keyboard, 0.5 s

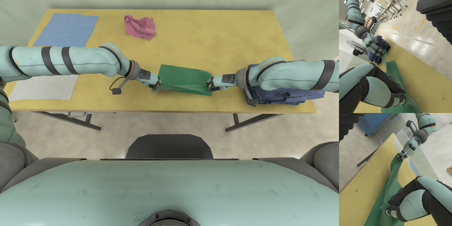R 179 429 255, -10 97 20, -96 -15 25, 0, tips 13 33 105, 18 44 106, 3 43 106. L -63 429 263, 11 98 16, -99 10 4, 0, tips 11 -31 106, 18 -42 105, 4 -42 107. Base. Head 0 63. Camera 1325, 0 95 32, 100 0 0

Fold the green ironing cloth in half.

R> d2 r31 w14 k4 e2 L> d5 r31 w34 k4 e4
